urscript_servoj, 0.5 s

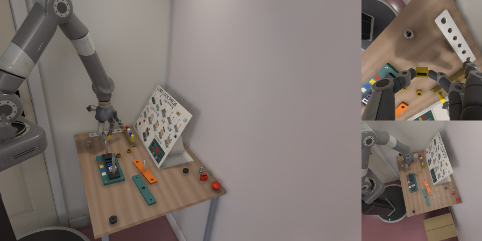R joints 4 32 3 124 -8 26 -23, 501 -7 861, 3 2 -100, 96 29 3, 27, tips 0 -26 175, 30 105 171, 0 25 177, -30 106 171. Torso joints 789. Base. Camera -228 -884 1543, 77 45 -46, 54 -84 9
servoj([0.0741, 0.5614, 0.0524, 2.1669, -0.1435, 0.4477, -0.4084])
rq_move(209)
set_thumb([0.000, -0.026, 0.175])
set_index([0.030, 0.105, 0.171])
set_middle([0.000, 0.025, 0.177])
set_ring([-0.030, 0.106, 0.171])
set_torso([0.789])
set_base([0.000, 0.000, 0.0000])

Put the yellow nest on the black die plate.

servoj([0.2522, 0.4699, -0.0213, 2.1249, -0.1313, 0.6745, -0.4728])
rq_move(234)
set_thumb([0.000, -0.015, 0.172])
set_index([0.030, 0.099, 0.175])
set_middle([0.000, 0.009, 0.172])
set_ring([-0.030, 0.099, 0.174])
set_base([0.000, 0.000, 0.0002])
